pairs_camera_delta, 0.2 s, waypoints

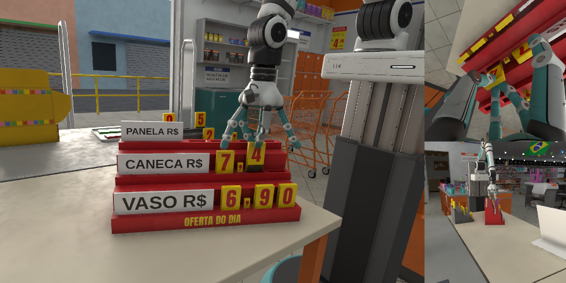R 111 0 647, -5 97 25, -19 -25 95, 7, tips 0 -12 145, 89 -28 145, 6 9 146, -6 9 145, -95 -31 143. Base. Camera 338, 6 -96 -26

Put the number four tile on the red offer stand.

position x=+0 y=+8 z=+2 rotation rx=+0.8 ry=-0.5 rz=+0.1 grip=+2 thumb thumb_x=+0 thumb_y=+25 thumb_z=-19 index index_x=+1 index_y=-1 index_z=+0 middle middle_x=-12 middle_y=-20 middle_z=-16 ring ring_x=+10 ring_y=-21 ring_z=-15 little little_x=-5 little_y=-2 little_z=-4 | base forward=+0 left=-1 turn_left=+0.0
